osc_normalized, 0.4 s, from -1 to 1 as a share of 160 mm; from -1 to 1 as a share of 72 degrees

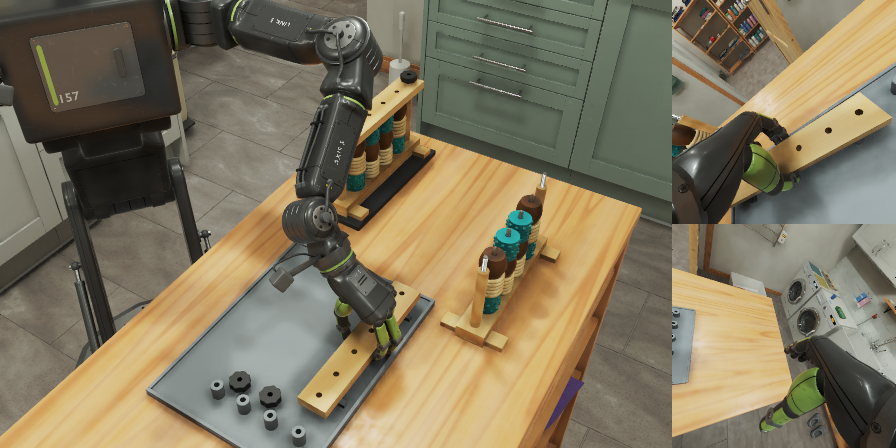R 580 -180 340, 0 0 -100, 100 0 0, 96, tips 15 -12 123, 21 106 124, 4 106 125, -13 107 122, -28 104 102. L 614 304 38, -1 0 -100, -80 -61 1, 45, tips 15 -15 124, 24 -75 125, 7 -75 125, -10 -40 61, -21 -40 56. Base. Camera 1302 27 938, -71 24 -66, 34 94 -2

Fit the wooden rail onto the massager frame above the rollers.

[0.000, 0.000, 0.000, 0.000, 0.000, 0.000, -1.00, 0.000, 0.000, 0.000, 0.000, 0.000, 0.000, 0.000, 0.000, 0.000, 0.000, 0.000, 0.000, 0.000, 0.000, 0.000, -0.030, 0.161, 0.319, 0.000, 0.000, 0.000, 0.38, 0.000, 0.000, 0.000, 0.000, 0.000, 0.000, 0.000, 0.000, 0.000, 0.001, -0.005, -0.027, -0.002, 0.001, -0.018, 0.000, 0.000, 0.000]
